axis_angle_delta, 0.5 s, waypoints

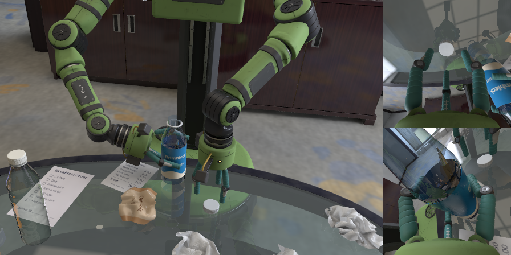R 443 5 72, 1 97 -26, 100 -1 0, 85. L 551 97 60, 0 0 -100, 20 -98 0, 62. Camera 1234 90 666, -84 -6 -54, -11 99 5

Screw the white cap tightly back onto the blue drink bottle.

right position: 0.0 0.0 0.0; rotation: 1.00 -0.09 0.04 0.1; gripper: 7.9
left position: 0.5 0.1 -4.3; rotation: 0.28 -0.65 -0.70 0.3
